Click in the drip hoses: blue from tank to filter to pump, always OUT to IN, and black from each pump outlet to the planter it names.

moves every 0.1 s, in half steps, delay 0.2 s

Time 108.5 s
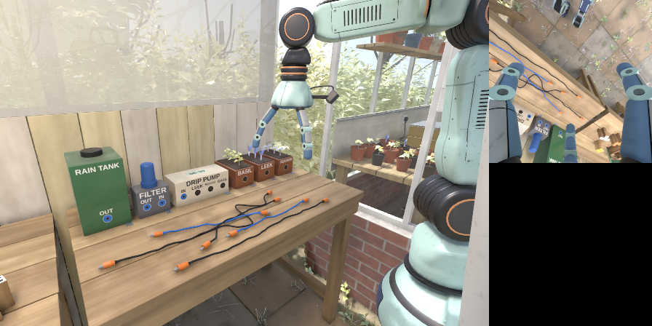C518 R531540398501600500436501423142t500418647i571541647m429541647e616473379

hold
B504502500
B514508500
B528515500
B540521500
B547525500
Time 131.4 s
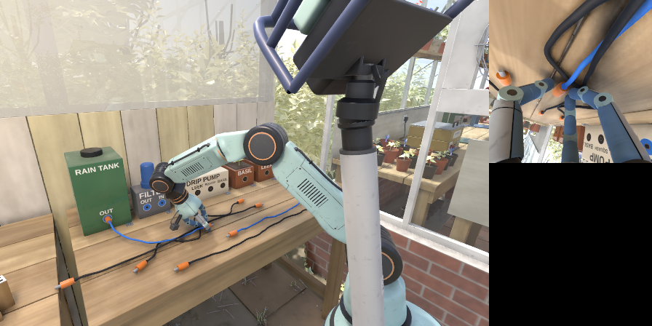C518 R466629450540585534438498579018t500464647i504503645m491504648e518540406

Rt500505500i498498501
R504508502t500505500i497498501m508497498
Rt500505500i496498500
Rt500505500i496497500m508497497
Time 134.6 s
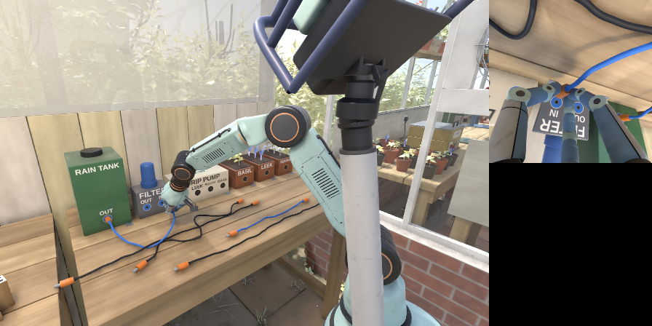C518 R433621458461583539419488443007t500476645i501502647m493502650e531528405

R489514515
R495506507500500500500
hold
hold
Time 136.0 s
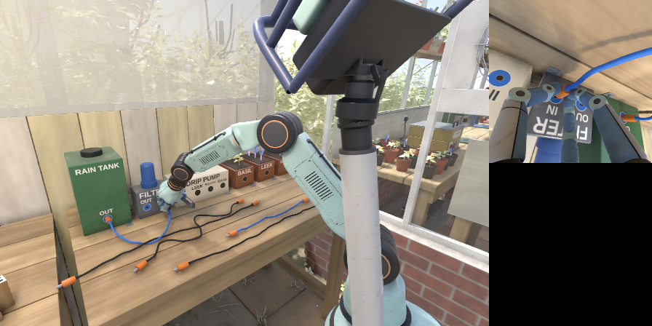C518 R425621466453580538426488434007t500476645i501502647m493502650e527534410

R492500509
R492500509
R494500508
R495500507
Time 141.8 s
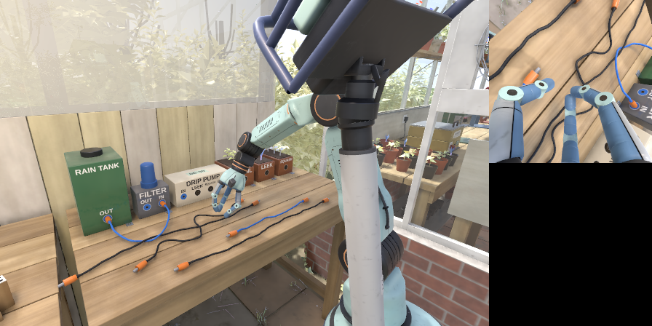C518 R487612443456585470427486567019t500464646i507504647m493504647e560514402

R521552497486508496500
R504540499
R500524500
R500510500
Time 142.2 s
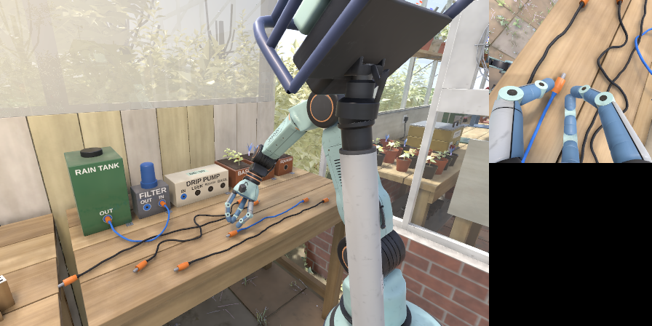C518 R494622442455581463434498575019t500464646i507504647m493504647e558516407

R500504500
hold
hold
R500508497500504500500
R500518497500506500500
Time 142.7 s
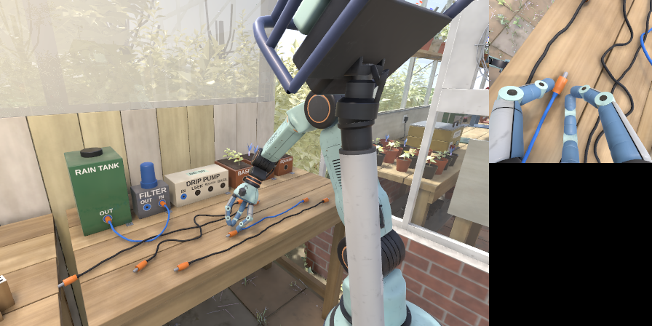C518 R494623442456582463434498575019t500464646i507504647m493504647e557517408

R500524497
R500526500
R500522500
R500518500
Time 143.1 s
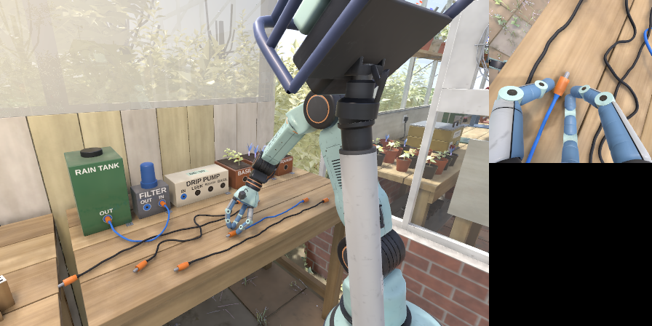C518 R494627442455582464436498577019t500464646i507504647m493504647e557517408

hold
Rm498501502
Rt500501500m496501503
Rm495502504
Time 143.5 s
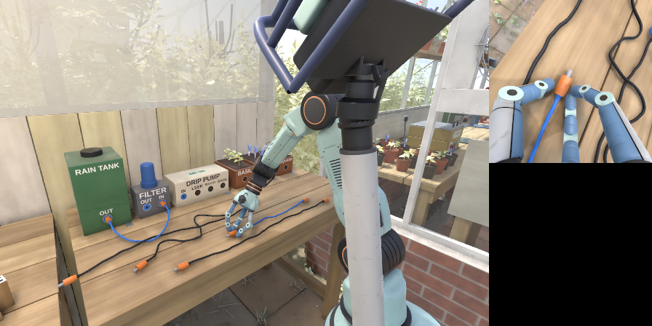C518 R494630442455582464436498577018t500464646i509504647m495503646e556518410

Rt500504500i495498500m502499501
Rt500505500
hold
Rt500505500
Rt500505500
Rt500505500
Rt500505500
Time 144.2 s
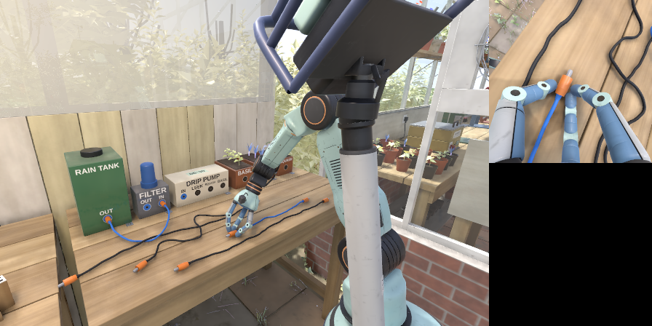C518 R494630442455582464436498577014t500468647i508503649m496503647e556518410

Rt500505500
Rt500507498i487494493m509494495
Rt500521490i470484476m525485479
Rt500533480i459477456m537478459
Rt500536478i456477449m539477452
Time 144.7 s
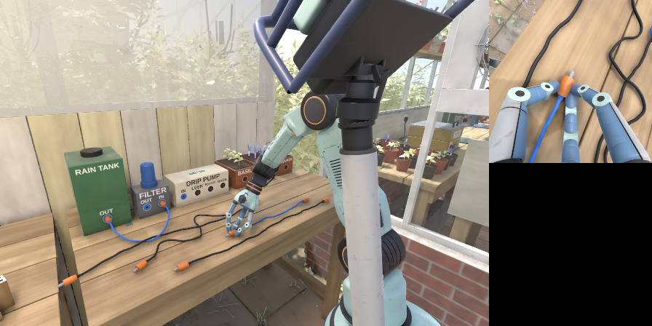C518 R494630442455582464436498577011t500473647i508503649m496503647e556518410

Rm539478453
hold
R498500501
R500480500
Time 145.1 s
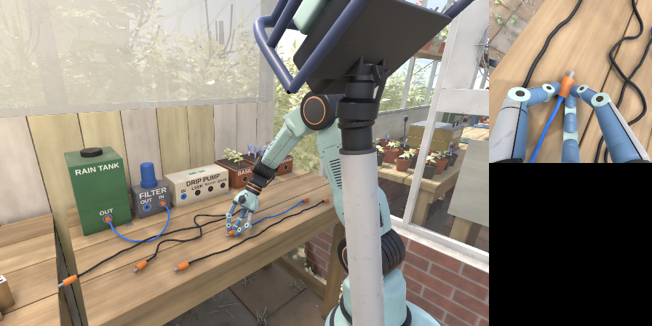C518 R494630441455582464436498577007t500476645i507502647m497502646e556518410

R494458500502502499500t500532481i458478454m537478457
R465444499502510496500t500527486i463480464m533481467
R430442503502520490500t500524488i465482468m531482471
R412458503504534486500m531482470
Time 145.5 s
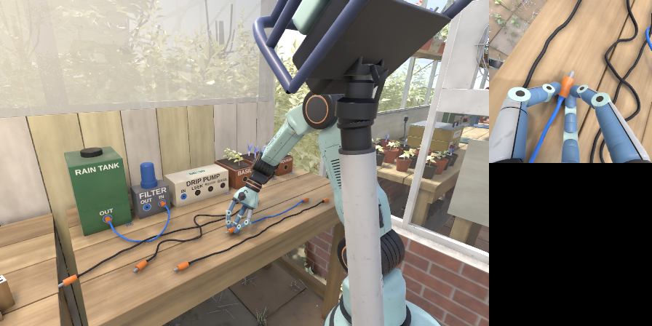C518 R493626442455582465436498577007t500476645i507502648m497502646e557517408

R411478501505546482500
R419490502507550483500t500526486i463481464m533481467
R428494502508552488500t500530484i460479459m535479462
R435496502508552491500t500533481i458478453m538478456
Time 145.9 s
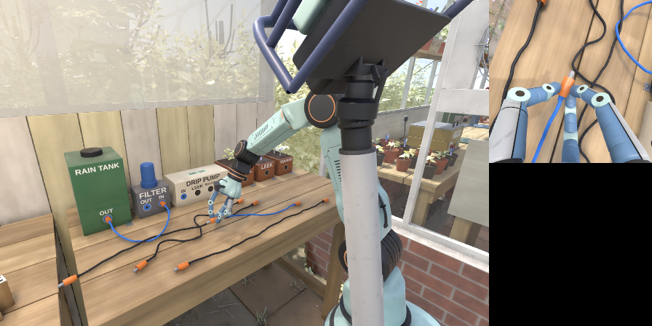C518 R474617442458589480460502592007t500476645i507502648m497502646e555516403

R442496501508548493500t500534479i457477450m539477453
R445496501507546496500
R446496499507546499500t500529484i460479459m535479462
R448498501507544502500t500524488i465482468m531482470
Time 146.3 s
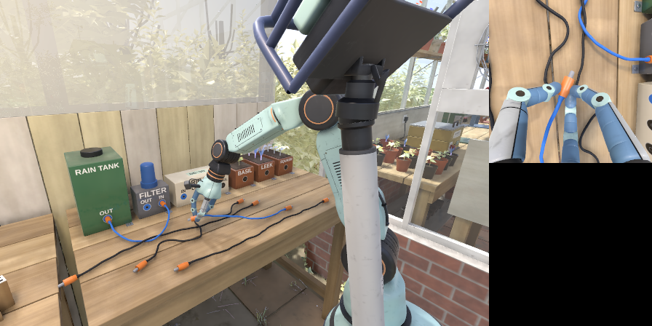C518 R462616443461592499492498600007t500476645i507502648m497502646e551517402

R450498501508542503500
R448498501510544505500
R446500502510544505500
R442502506509546508500t500526486i463481464m532481467
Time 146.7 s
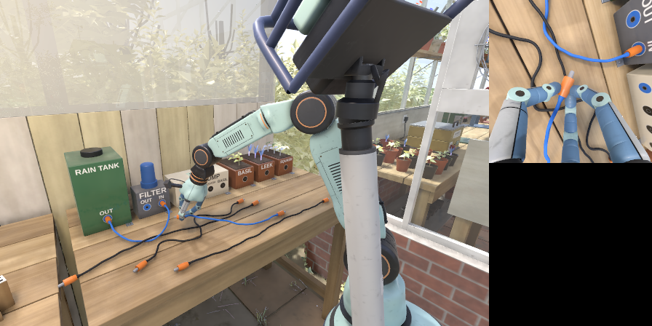C518 R449616444464591519528491595007t500476645i507502648m497502646e543520401

R434502510511550512500t500525488i465481468m531482470
R424508519513550515500t500528485i462480462m534480465
R419516529515548517500t500531482i459478456m537479459
R434522537512536514500t500534479i457477450m539477453
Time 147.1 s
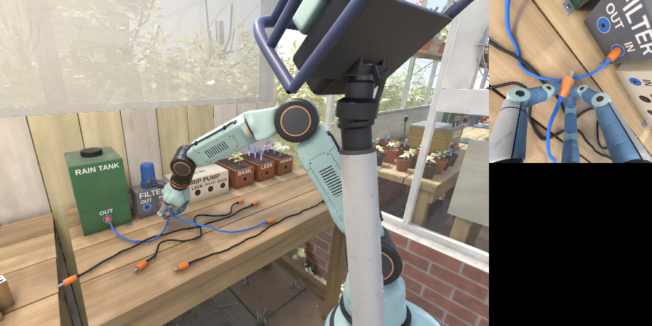C518 R437616445468588536556487582007t500476645i507502648m497502646e534525401

R455524540508522509500
R475516532
R487510519t500532481i458478454m537478457
R495506510t500527486i462480463m533481466
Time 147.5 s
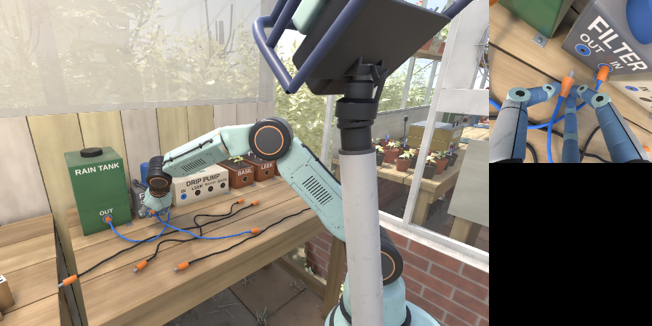C518 R423620453472582551577487562007t500476645i507502648m498502646e520537402

Rt500524488i465482468m531482470
hold
hold
R494498505503502503500
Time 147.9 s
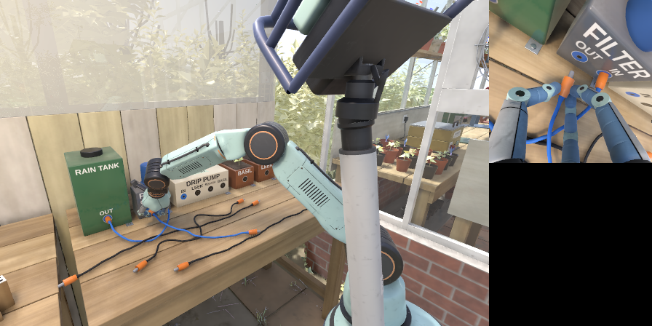C518 R421621456472581551577487562007t500476645i507502648m498502646e518539403

R488498511504504505500
R486500515503504503500
R486502518
R488500516
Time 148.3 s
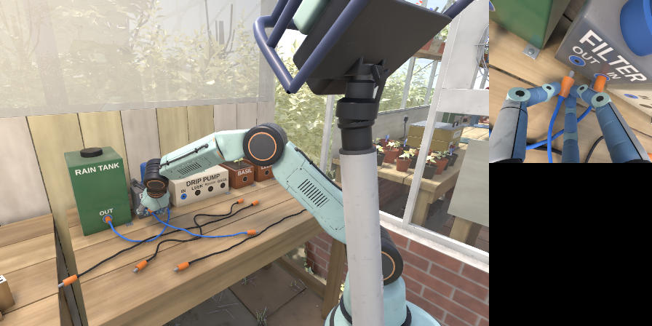C518 R419621457471580553579488560007t500476645i507502648m498502646e517540403

R489500512
R491500511
R491500511
R492500509
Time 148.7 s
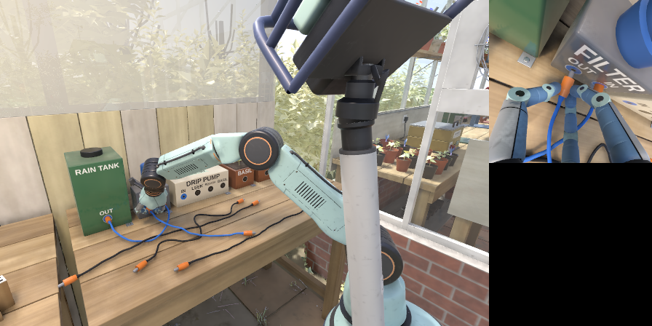C518 R417621460472579554579488560007t500476645i507502648m498502646e515543405

R492500509t500526486i463480464m532481467
R494498508t500529484i460479459m535479462
Rt500533481i458477453m538478456
R497500503t500534479i457477450m539477453
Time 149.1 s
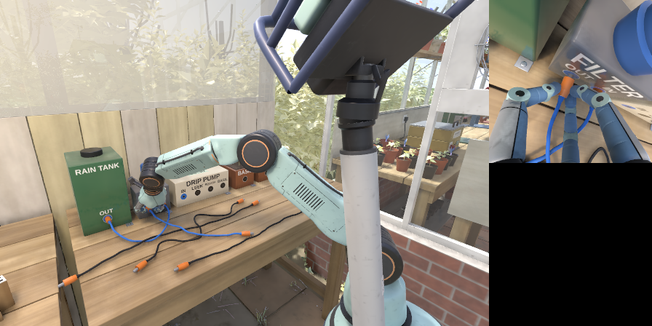C518 R416621462472580554579488560007t500476645i507502648m497502646e514545405

hold
hold
R494500505498502504500
R491500511497502505500
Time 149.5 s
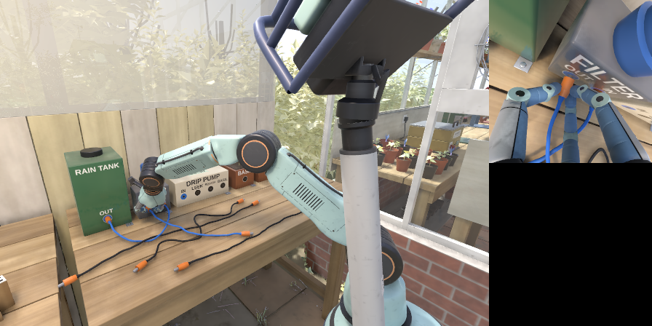C518 R416621462472580554579488560007t500476645i506502648m498502646e513545406

R491502514494500511500
R492502515492500515500t500533480
R492502518489500518500
R490504516485500519500
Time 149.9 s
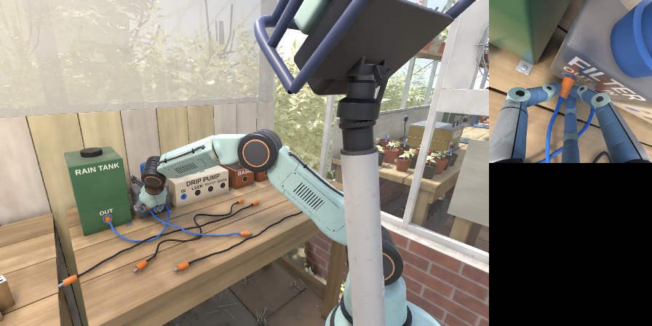C518 R415621463468580551580494560006t500476645i506502647m497502646e514545406

R495502515483500523500
R493502517484500522500
R492502515491500514500
hold
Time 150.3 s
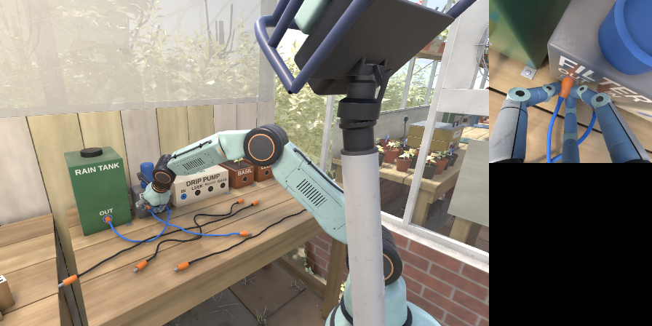C518 R415622464455580540579514560006t500476645i506502647m497502646e519541410

hold
R495500507500502503500
R500498503
R503498497
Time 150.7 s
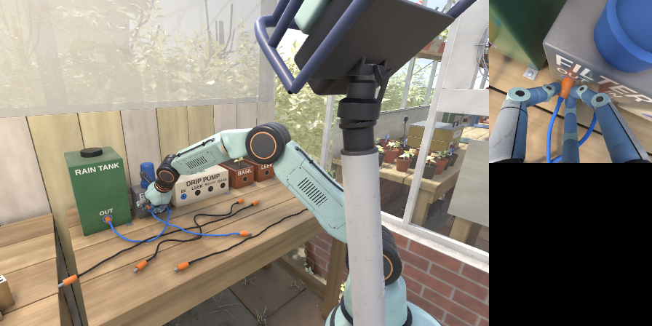C518 R415622464454580539578517560006t500476645i506502647m497502646e519541410

R505498496t500534479
hold
hold
Rt500517491i468483471m527484474
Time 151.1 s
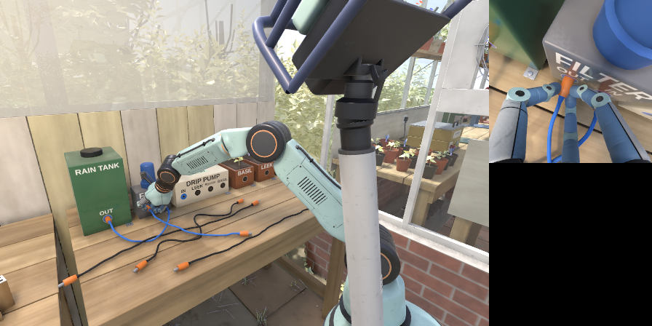C518 R415622464453579539579517559006t500476645i507502648m498502646e520539409

Rt500481499i500502499m495502501
R505498496t500479499
Rt500479498i500503499
R500498497t500494501m499502500
Rt500506503
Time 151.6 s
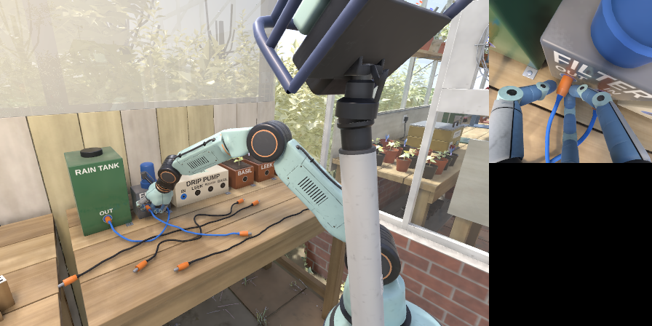C518 R416622464453579539579517559018t500463644i508502647m494502646e520539409

Rt500510503
hold
hold
hold
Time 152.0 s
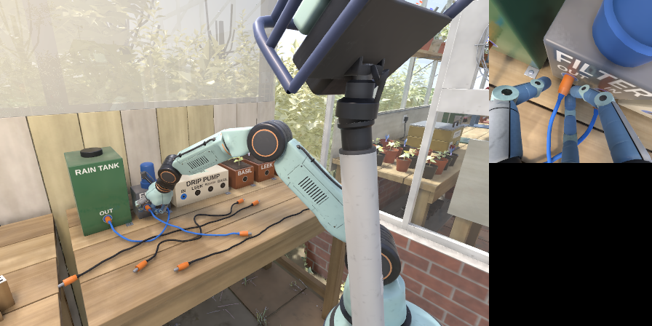C518 R416622463453579539579517559020t500462646i508504647m493504647e521539409

hold
R511486498
R526468493
R548448482500498494500
R567438470500492484500
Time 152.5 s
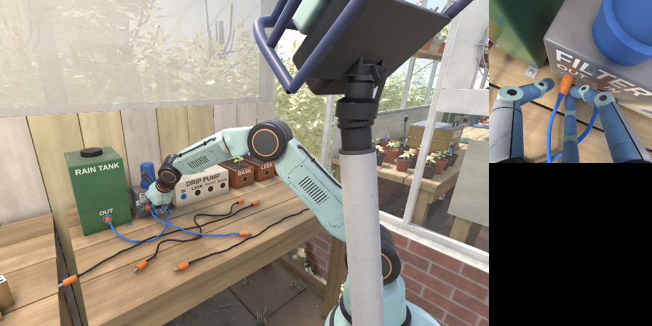C518 R416621463453579539579517559019t500464646i508504647m493504647e522538409

R589450465499484469500
R604472467499478453500
R604490473495474446500
R598498475492472443500
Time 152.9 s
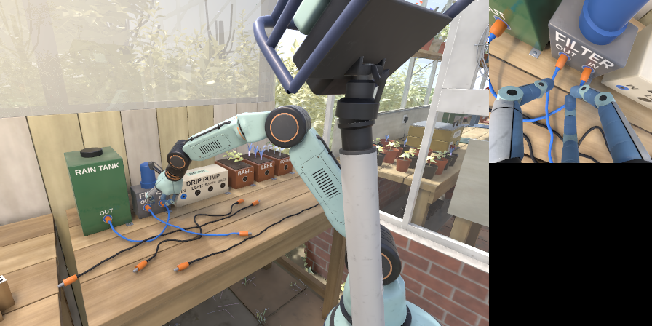C518 R431610458460584537576508564019t500464646i508504647m493504647e533527405

R592502477491470444500
R591504479486468445500
R586506480484468445500
R585506481482468446500
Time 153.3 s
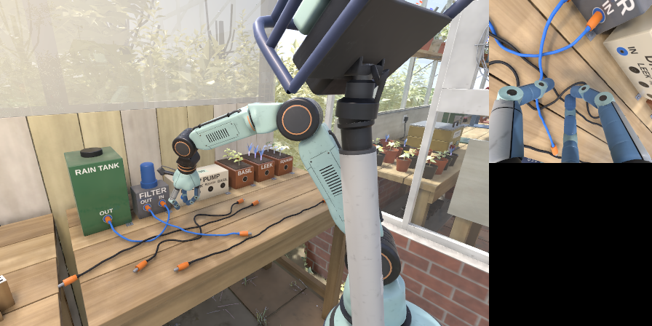C518 R456608451493596527556482581019t500464646i508504647m493504647e538523403

R585508481479468449500
R590508482475468450500
R599510479472468450500
R602516477470470451500
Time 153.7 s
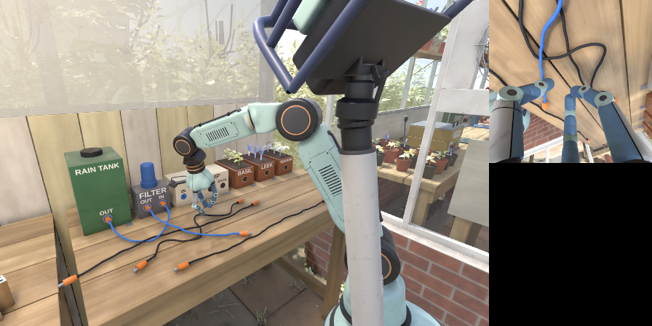C518 R473609448521596517530477593019t500464646i508504647m493504647e538524404

R596528479474476459500
R585540481477482467500
R553548488484488479500
R520550496
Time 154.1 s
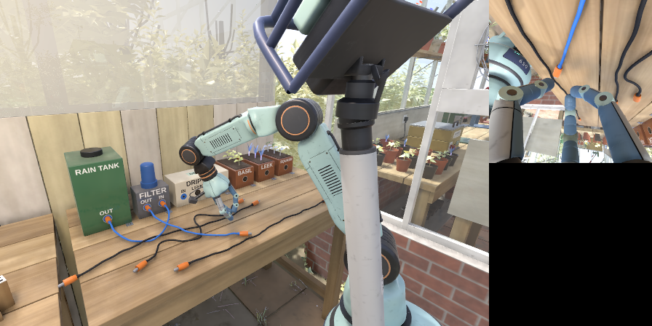C518 R498614442551586506501493600019t500464646i508504647m493504647e538524405

R503538500497500497500
R498522501499500498500
hold
hold
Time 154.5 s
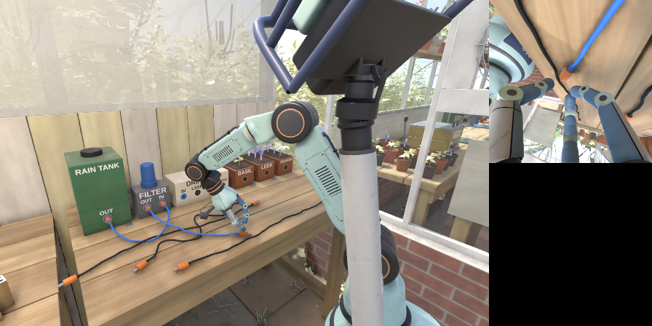C518 R503622441557582503497499600019t500464646i508504647m493504647e536526407

hold
R500508497
R502518496
R500524497
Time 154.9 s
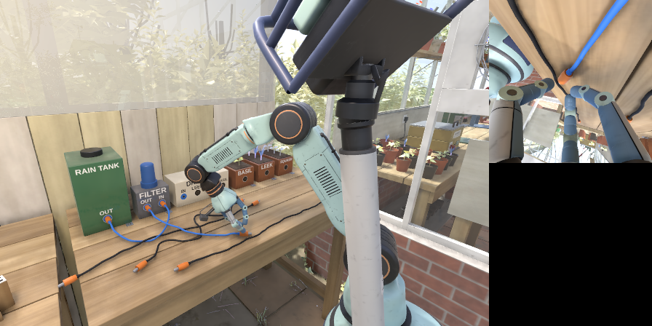C518 R502623441557582503497499600019t500464646i508504647m493504647e535527407

R500526500
R500522500
R500514500
R500508500
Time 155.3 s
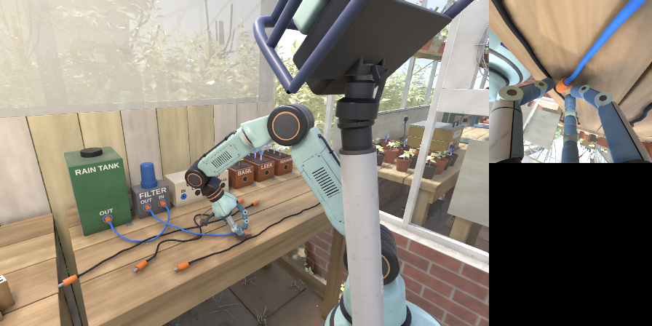C518 R503628441557582503497499600019t500464646i508504647m493504647e533528408

hold
Ri503501502
Rt500501500i504501503
Rt500505500i498498501m505498500
hold
Rt500505500
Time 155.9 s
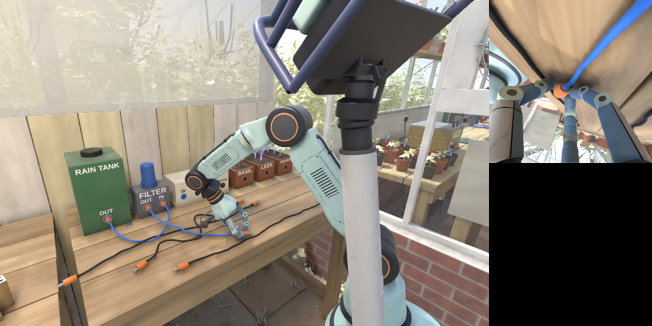C518 R502630441557582503497498600018t500464646i505504646m492504647e532529408

Rt500505500
Rt500505500
Rt500505500
Rt500513495i483490488m522489485
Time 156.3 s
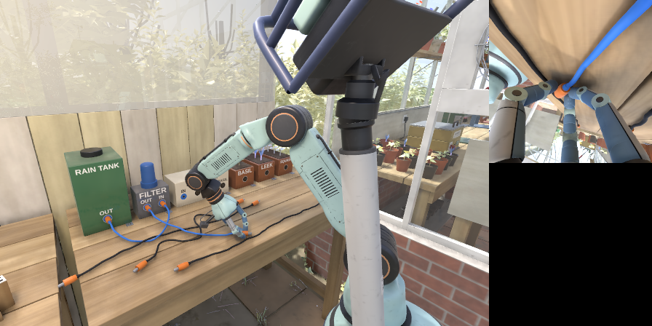C518 R502630441557582503497499600013t500470647i504503647m492503649e533529408

Rt500527486i469482470m536481467
Rt500536478i460477452m544477449
Ri461478453
hold
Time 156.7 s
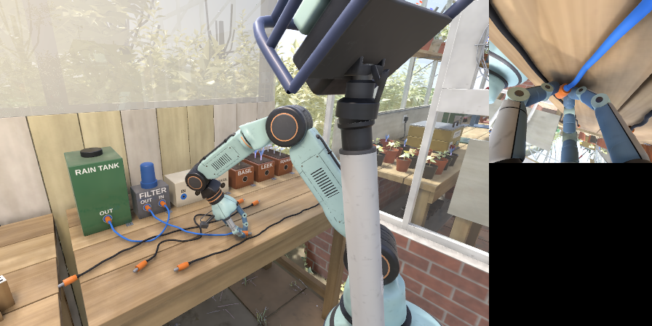C518 R503630441557582503497499600008t500474645i503502646m494501647e532529408

Rt500530483i464479460m541479456
Rt500525487i468481468m537481465
R500498500t500529484i465479462m540479459
R500480500t500532482i462478457m543478453
R497458503498496501500t500527486i466480465m539480462
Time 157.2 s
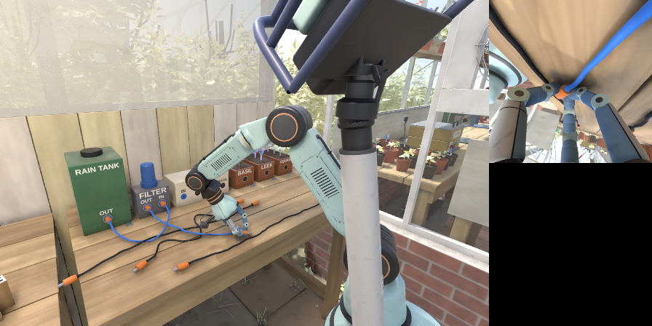C518 R503630441557582503497499600007t500475645i503502646m493501647e532529408

R479444513492478509500t500524489i469482471m536482468
R459442523486458520500
R450458528481446524500t500524488m536482467
R447476531484442525500t500526486i467481467m537481464
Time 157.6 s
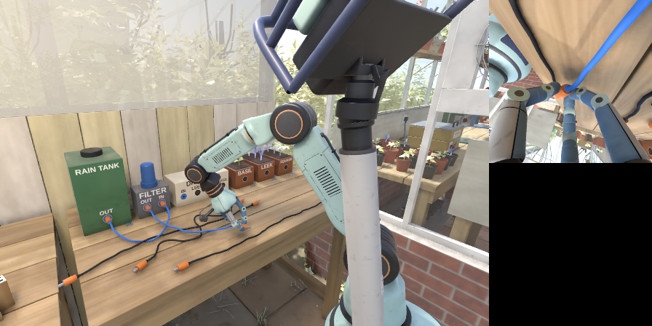C518 R500622442554584505489501599008t500475645i503502646m493501648e536526407

R447488531489440523500t500529484i464479462m540479459
R449492529490438522500t500525488i469482470m536482467
R453494528494436521500t500524488
R454496527497436521500t500528485i466480465m539480461
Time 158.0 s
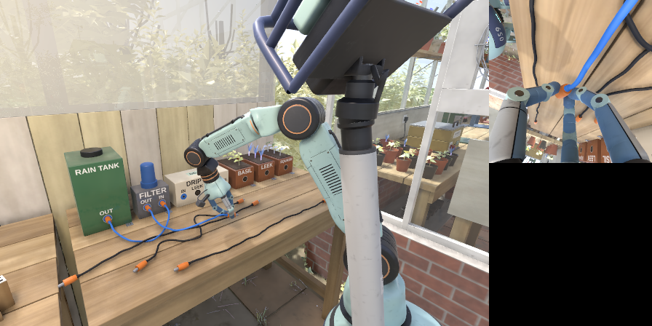C518 R488616449534593513449507585008t500475645i503502646m493501648e540523405

R457496524500438518500t500531482i463479459m542479455
R457498524505436517500t500534479i461477453m544478449
R456498526509436516500t500531482i464479459m542479455
R456498526513436515500t500533480i461477454m544477450
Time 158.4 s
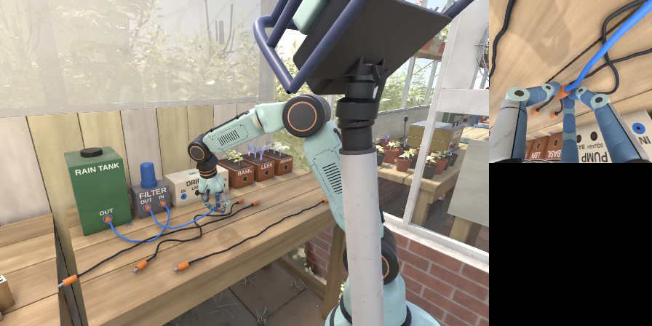C518 R476615455509597522411498546007t500475645i502502646m493501648e543521404

R454500527515438514500
R454502530519438513500
R453506531523438511500
R451508532526440512500
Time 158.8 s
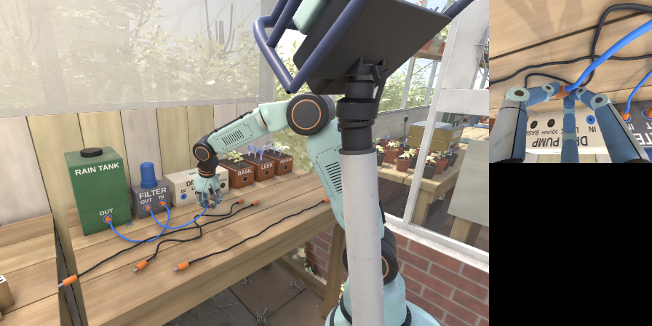C518 R467615460489595528401487506007t500475645i502502646m493501648e545520404

R449518539529442509500
R450528546531446508500
R456536544525460504500
R466536540517474504500
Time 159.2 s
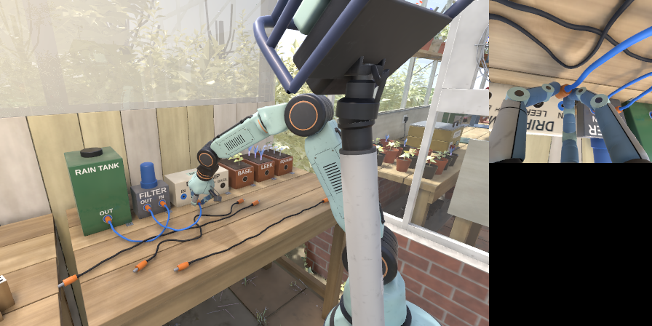C518 R455617468467587535411483458007t500475645i502502646m493501648e543522406

R478528527508488503500
R489516515
R495508507t500531482i463478458m542478454
Rt500526487i468481467m538481463
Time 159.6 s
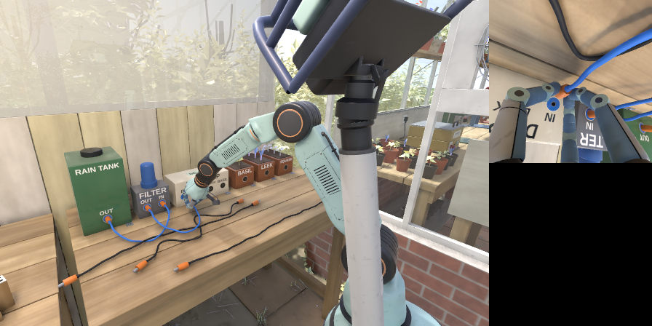C518 R447624477456581538422487438007t500475645i502502646m493501648e537527412

Rt500524488i470482470m536482467
hold
R500498500
R494492505504494502500
R489486512505490503500
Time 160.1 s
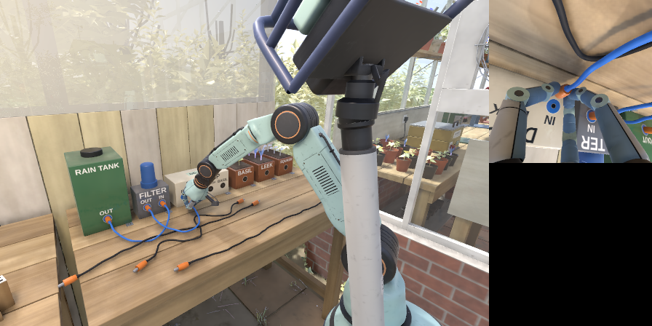C518 R447625477456581538422487438008t500474645i502502646m493501648e537528412

R486484518505492503500
R486486518
R486492515501498502500
R491498511
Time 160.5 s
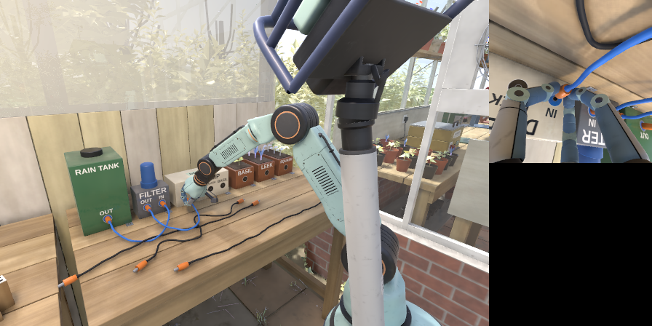C518 R444622480453579539426488434008t500474645i502502646m493501648e537528413

R492500509
R491500511
R491500511
R492500512t500526487i468481468m537481464
